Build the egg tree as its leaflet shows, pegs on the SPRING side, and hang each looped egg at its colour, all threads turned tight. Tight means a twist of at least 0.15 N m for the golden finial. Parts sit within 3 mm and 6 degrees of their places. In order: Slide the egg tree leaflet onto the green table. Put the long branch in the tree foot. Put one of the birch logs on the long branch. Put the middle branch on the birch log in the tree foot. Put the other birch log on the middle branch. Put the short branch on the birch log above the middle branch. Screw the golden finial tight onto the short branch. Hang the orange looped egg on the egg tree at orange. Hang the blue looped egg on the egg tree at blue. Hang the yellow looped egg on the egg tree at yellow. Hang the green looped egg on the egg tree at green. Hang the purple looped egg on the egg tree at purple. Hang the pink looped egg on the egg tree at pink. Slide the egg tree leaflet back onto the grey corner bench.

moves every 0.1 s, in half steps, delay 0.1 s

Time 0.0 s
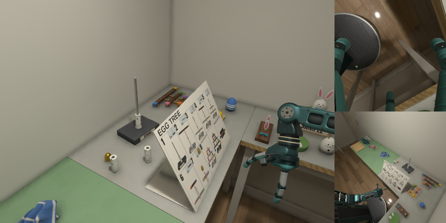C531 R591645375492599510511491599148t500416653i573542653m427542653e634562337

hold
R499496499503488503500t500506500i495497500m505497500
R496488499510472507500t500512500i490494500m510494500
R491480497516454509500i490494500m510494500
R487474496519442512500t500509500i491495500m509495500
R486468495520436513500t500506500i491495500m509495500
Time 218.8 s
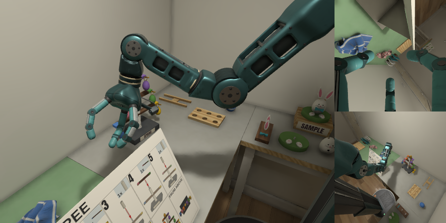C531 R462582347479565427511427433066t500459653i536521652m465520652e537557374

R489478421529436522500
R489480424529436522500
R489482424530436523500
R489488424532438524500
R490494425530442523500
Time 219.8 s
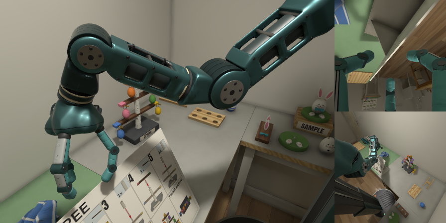C531 R459580316509589456581468451066t500459653i536521652m465520652e528545352

hold
hold
Rt500510500
Rt500507502
Rt500507501
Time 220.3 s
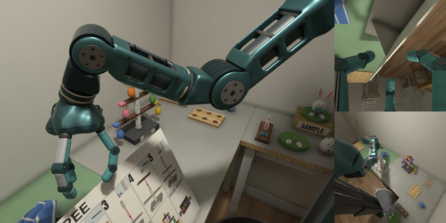C531 R459580316508589455581468451063t500463653i536521652m465520652e528546352

Rt500508500
Rt500510499
Rt500510499
Rt500509499
hold
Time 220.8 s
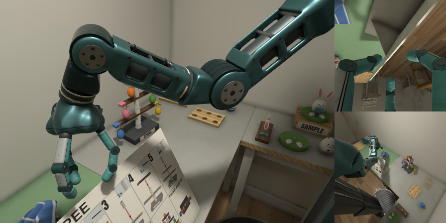C531 R459580317508589455581468451054t500476653i536521652m465520652e528546352

hold
hold
R501518493
R504536484
R505544477
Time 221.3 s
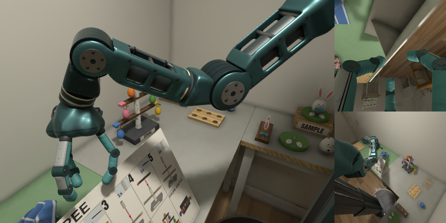C531 R460582316508589455581468451051t500481652i536521652m465520652e528546352

R505542477
R504536481
R504528487
R501516493
hold
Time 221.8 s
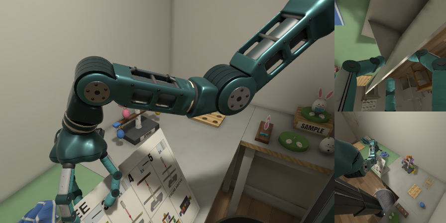C531 R461592311508589455581468451052t500480652i536521652m465520652e531548350

hold
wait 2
Rt500506501i494496500m506496500
Rt500508500i496498502m504498502
Rt500509499i496498502m504498502
Rt500512496i495497501m505497501
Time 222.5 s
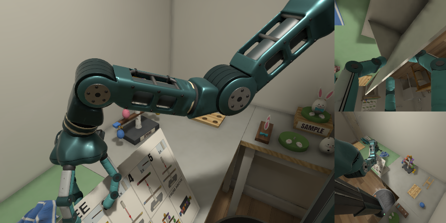C531 R460592311508589455581468451042t500486653i533519653m468518653e531548350

Rt500511496i493496500m507496500
Ri493496499m507496499
Rt500506497i493496499m507496499
Rt500507497i493496499m507496499
Rt500508497i493496499
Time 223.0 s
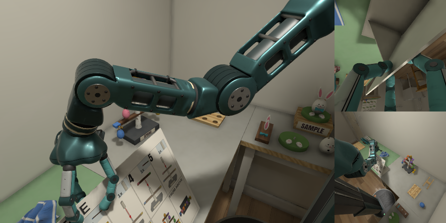C531 R460592311508589455581468451026t500496650i527516654m475514653e531548350

Rt500508497m505497499
Rt500509496m507496498
Rt500509494m509495497
R503500503t500509493m509495496
R510500518
R521500536500498500500
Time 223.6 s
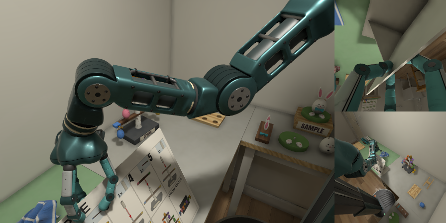C531 R461592312508589455581468451021t500497650i526515654m480512653e532549351

R530500550500496500500
R536498558500494500500
R536498561500494500500m499501501
R534500560500494500500m497502502
R534500560500494500500m496502502
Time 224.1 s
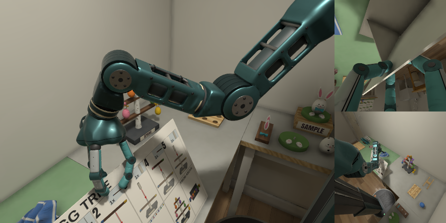C531 R470592327510589455583468454020t500496650i526515654m482511652e539558359

R534500560500494500500m496502502
R534498560
R534500560m500500501
R536500561
R534500560500498500500
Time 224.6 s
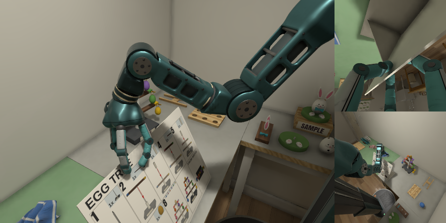C531 R479592343511589455584467456022t500497649i526515654m478512655e547564367

R534498560
R534500560
R534500560
R534500560501496501500
R534500560
